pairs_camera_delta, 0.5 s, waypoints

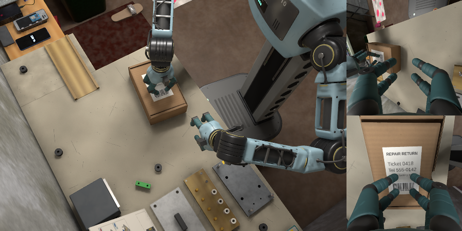R -46 -103 1158, -5 39 92, 92 -35 20, 23, tips 18 -19 131, 19 20 131, -19 19 131, -19 -19 131. L 86 42 1043, -28 -17 95, 29 92 25, 30, tips 18 23 131, 19 -23 131, -19 -23 131, -19 23 131. Base. Camera 1114, 5 -39 -92

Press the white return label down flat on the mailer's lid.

R: position x=-7 y=-106 z=-22 rotation rx=+0.0 ry=+0.1 rz=+0.0 grip=-1 thumb thumb_x=+0 thumb_y=-1 thumb_z=+1 index index_x=+0 index_y=-1 index_z=+0 middle middle_x=+0 middle_y=+0 middle_z=+0 ring ring_x=+0 ring_y=+0 ring_z=+0 | L: position x=+1 y=+0 z=+0 rotation rx=+0.0 ry=+0.1 rz=+0.0 index index_x=+0 index_y=+0 index_z=+0 middle middle_x=+0 middle_y=+0 middle_z=+0 ring ring_x=+0 ring_y=+0 ring_z=+0 | base forward=+0 left=+0 turn_left=+0.0
